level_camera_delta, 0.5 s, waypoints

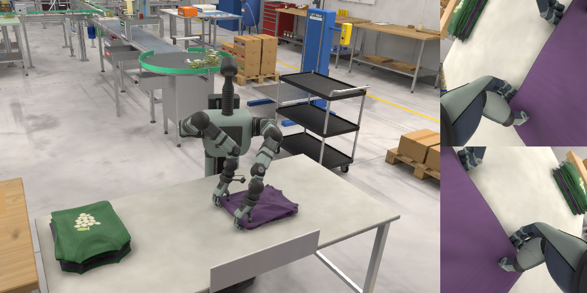R 44 1107 1670, 22 96 18, -76 28 -58, 38, tips 13 14 105, 18 64 105, 4 64 105, -11 65 102. L 137 1107 1502, 28 96 9, 91 -29 29, 37, tips 13 -14 105, 17 -63 105, 3 -64 105, -11 -65 102. Base. Camera 1925, 1 43 90, 100 -2 0

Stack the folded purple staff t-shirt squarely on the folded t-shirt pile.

R505502503503500495486t500509500i500493501m500493500r500493500 L504504502502500495488t500493500i500506500m500507500r500507500 B500500500
